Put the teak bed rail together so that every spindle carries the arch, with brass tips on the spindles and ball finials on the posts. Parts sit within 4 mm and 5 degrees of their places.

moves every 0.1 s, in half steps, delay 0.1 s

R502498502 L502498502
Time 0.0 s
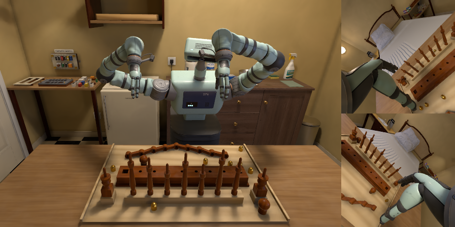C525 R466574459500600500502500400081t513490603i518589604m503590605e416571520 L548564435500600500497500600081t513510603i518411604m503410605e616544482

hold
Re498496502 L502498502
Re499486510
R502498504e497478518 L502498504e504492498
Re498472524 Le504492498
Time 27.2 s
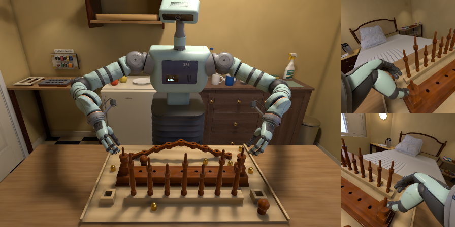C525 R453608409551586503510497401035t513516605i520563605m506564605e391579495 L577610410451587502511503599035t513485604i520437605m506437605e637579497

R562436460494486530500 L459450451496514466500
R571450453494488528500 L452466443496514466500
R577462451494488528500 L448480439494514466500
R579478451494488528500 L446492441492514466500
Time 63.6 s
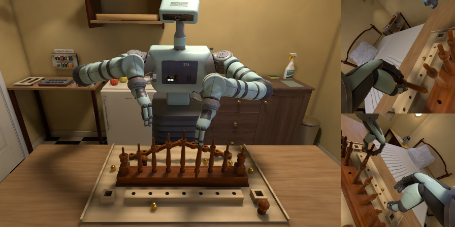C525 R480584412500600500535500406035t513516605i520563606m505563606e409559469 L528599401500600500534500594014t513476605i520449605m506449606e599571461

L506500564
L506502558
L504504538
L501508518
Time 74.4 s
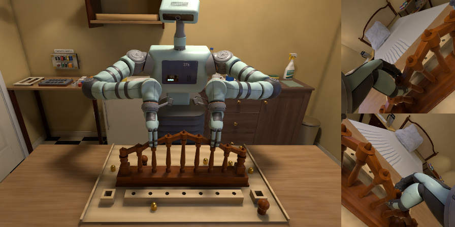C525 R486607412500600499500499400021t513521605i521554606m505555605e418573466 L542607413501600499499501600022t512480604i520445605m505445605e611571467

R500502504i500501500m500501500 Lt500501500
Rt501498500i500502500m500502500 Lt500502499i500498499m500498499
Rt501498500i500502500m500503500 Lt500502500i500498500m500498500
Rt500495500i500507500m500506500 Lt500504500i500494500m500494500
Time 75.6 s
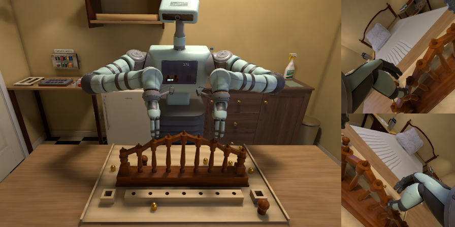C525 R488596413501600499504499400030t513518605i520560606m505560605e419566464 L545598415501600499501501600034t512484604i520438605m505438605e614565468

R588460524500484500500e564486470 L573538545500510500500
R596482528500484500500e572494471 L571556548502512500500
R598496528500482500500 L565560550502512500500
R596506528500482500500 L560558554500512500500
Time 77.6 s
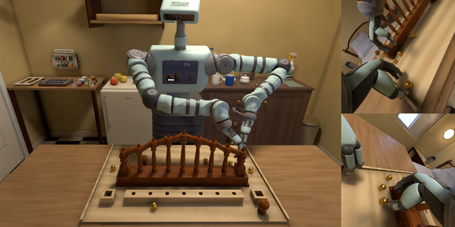C525 R570636434499600500564501423029t513518605i520560606m505560605e481584464 L591640464500600500533500594034t512484604i520438605m505438605e649560526

R496512502
hold
hold
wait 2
L498498500
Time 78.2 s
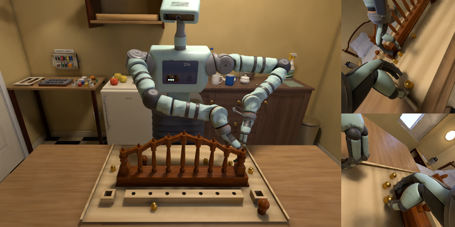C525 R570640434500600500565500424029t513518605i520560606m505560605e482584464 L591640464500600500533500594034t512484604i520438605m505438605e649560526

R496496500
hold
L496496500
hold
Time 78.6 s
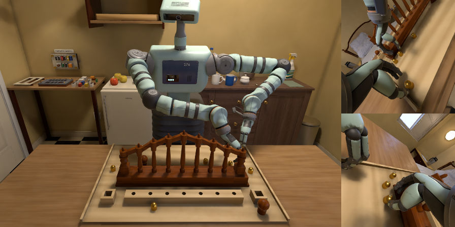C525 R570640434500600500565500424029t513518605i520560606m505560605e481584464 L590640463500600500533500594034t512484604i520438605m505438605e649560526

hold
R498512502498498500500e506496500 L498520502
R498526500t500504500i500496500m500497500e508492501 L496540502502500498500t501496500i500503500m500503500
R498532500t500506500i500494500m500495500e512492503 L498536502t501494500i500505500m500505500
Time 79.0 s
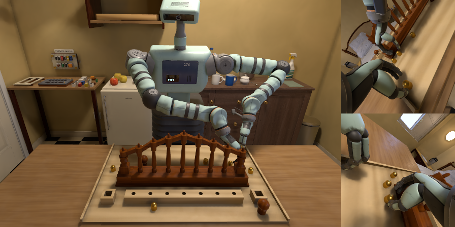C525 R569642434500600500566500424029t513519605i520560606m505560605e482584464 L590643463500600500533500594033t512484604i520438605m505438605e649562526

R498532500t500506500i500494500m500495500e512494503 L498524502i500505500
R496520502t500506500i500493500m500495500e510498503 L498510502t500495500i499505500m500505500
Rt500506500i500493500m500495500 L498500502t500496500i500505500m500505500
Rt500502500i500493500m500499500 Lt500496500i500505500m500505500
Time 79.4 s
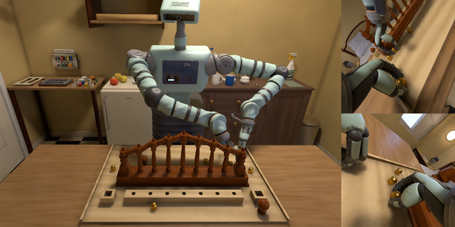C525 R570648434500600500566500425016t513525605i520553606m505555606e484582465 L590648463501600501533499594021t513478604i520444605m505444605e648569526

Rt500505498i500497499m500499499 Lt500496500i500505500m500505500
Rt501510497i499497498m500497498 Lt500501500i500506500m500501500
Lt500497499i499502499m500501499
Lt500492498i499502499m500502499
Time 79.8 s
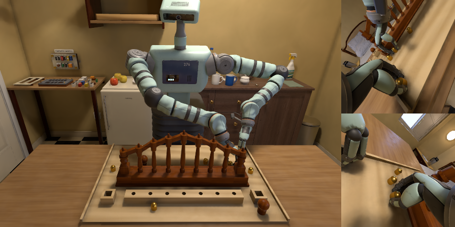C525 R569648434500600500566500424014t512526605i520552606m505554605e484582465 L590648463501600501533499594017t513477605i521449606m505447605e648569526

R498490502 L498494500t501488497i499502499m500503499
R496462500500504500500i499495499 L497474486t501492498
R494432500500506500500 L496454468498498500500t501493498i499504498m500504498
R490410501500506500500 L483442453500496500500i499505498m500505498
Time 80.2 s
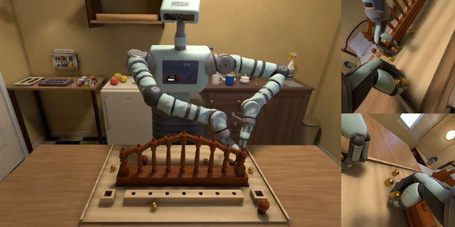C525 R569643434500600500564500423014t512526605i520552606m505554605e483581464 L590645461501600500533499594015t513475604i520447606m505447605e648567525

R482396497500508500500t502509497i499495498m500496499e478444473 L470434442500494500500t500492498
R474394494500510500500t502510497i499494498e472438474 L460432440500494500500
R463398492500510500500t502511496m500495498e466440476 L452432443498494500500
R453402489500510500500t502511497i499494498e459442481 L447434447498496500500t500491498
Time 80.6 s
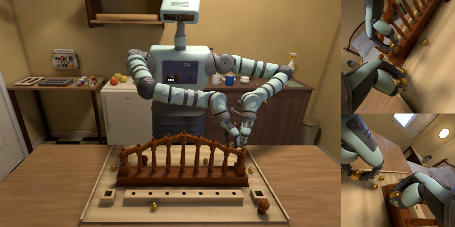C525 R565622432500600499559500419014t513526604i520552606m505554605e478569458 L583631448500600501529499596015t513475604i520448605m506448605e647567516

R443408486500510500500e451456483 L445436449500496500500
R433416482500510500500e443464486 L443436450500494500500
R425426479500510500500 L441438452498494500500
R416434475502510502500 L439436452498494500500t500490497
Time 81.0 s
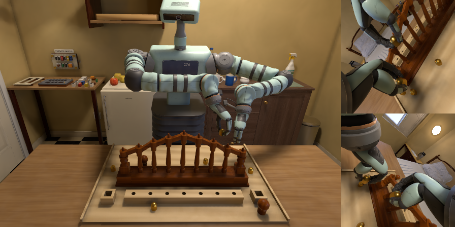C525 R552603429500600499553499415014t513526604i520552606m505554605e466559454 L571618436500600501525499597014t513475604i520448605m506448605e641570500

R410442474502510502500 L437438454500494500500
R408448474500510500500 L437440454498494500500
R404454474500510500500 L437440452498496500500i499505499m499505498
R402462472500510502500 L437442452500496500500
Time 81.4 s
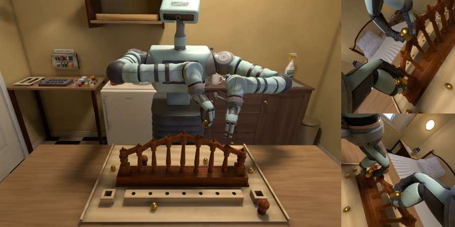C525 R533591423501600499546499411014t513526604i520552606m505554605e449551454 L558605425500600500521500598014t513475604i520448605m506448605e631570483

R400468470500510502500 L437450452500494500500t501490497
R398478470500510500500 L441468456498494500500
R402492472502510500500 L450486463498496500500
R422516477502508500500 L469494480
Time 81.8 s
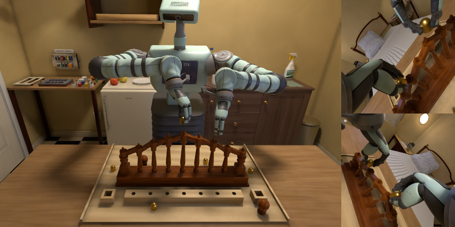C525 R511586416500600499540499408014t513526604i520552606m505554605e431548457 L544597415500600501517499599014t513474604i520448605m505448605e617566470

R447536485500506502500 L490496495
R474528494498504502500
hold
hold
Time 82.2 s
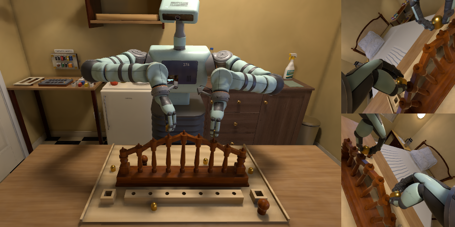C525 R500592413500600499536499407014t513526604i520552606m505554605e422552461 L542597413500600500517500599014t513474604i520448606m505448605e613566467

hold
hold
hold
Lt499490497i500506498
R502498504
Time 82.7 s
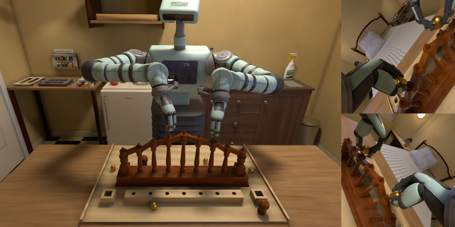C525 R501592413500600499536499407014t513526604i520552606m505554605e422552461 L542597413500600500517500599014t513474604i520448606m505448605e613566467

hold
hold
hold
R496504502502502500500 L500504504
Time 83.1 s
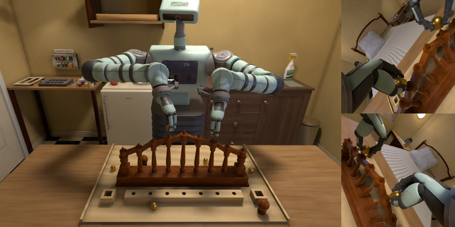C525 R501592413500600499536499407014t513526604i520552606m505554605e422552461 L542597413500600500517500599014t512474604i521449605m505448605e613566467

R496514504 L502512506
R498522504 L502520504500498500500
R498524504t500508498i499495499m500497499 L500524502t501493498i499504499m500504499
R498520502t500503500i500498500m500499500 L500518502t500498500i500501500m500501500
